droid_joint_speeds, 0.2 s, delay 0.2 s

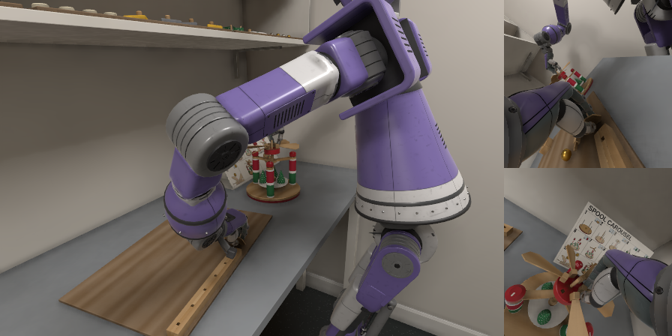R joints 76 66 -80 130 37 -78 77, 417 -227 206, -2 -2 -100, 99 -15 -1, 3, tips 15 34 124, 16 58 126, 7 45 63, -10 43 56. L joints 73 66 -121 93 9 38 16, 308 202 33, 25 -41 -88, 4 91 -42, 7, tips 15 -36 124, 23 -59 125, 7 -57 126, -10 -40 66. Torso joints 520. Base. Camera -139 780 501, 53 -78 -33, -84 -55 -4

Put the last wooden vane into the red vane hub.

[0.00, 0.00, 0.00, 0.00, 0.00, 0.00, 0.00, 0.91, 0.000, -0.005, 0.000, -0.002, 0.012, 0.000, 0.000, 0.000, 0.005, 0.000, 0.002, 0.007, 0.00, 0.00, 0.00, 0.00, 0.00, 0.00, 0.00, 1.00, 0.000, 0.003, 0.001, 0.000, 0.016, 0.001, 0.000, 0.000, 0.000, 0.000, 0.000, 0.000, 0.000, 0.000, 0.000, 0.00]
